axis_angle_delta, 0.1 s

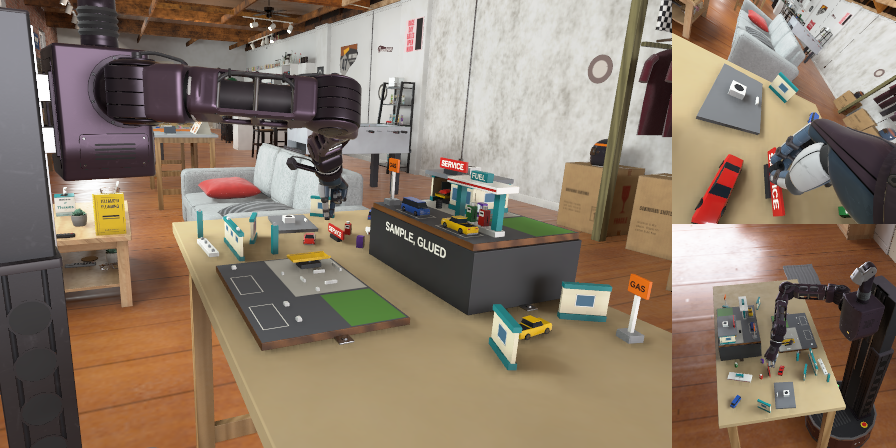R 533 -38 918, 1 0 -100, 75 66 1, 5, tips 12 29 104, 21 46 106, 6 47 105, -8 34 48, -18 34 43. Base. Camera -141 -986 1187, 58 78 -25, 81 -59 3

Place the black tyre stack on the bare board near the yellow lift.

position: -4.1 -3.3 -0.1; rotation: 0.01 0.00 1.00 12.5; gripper: 0.0; thumb: 0.3 1.3 -0.4; index: -0.3 -0.9 -0.3; middle: 0.0 -0.5 -0.2; ring: -0.1 0.1 -0.1; little: 0.0 -0.1 0.0
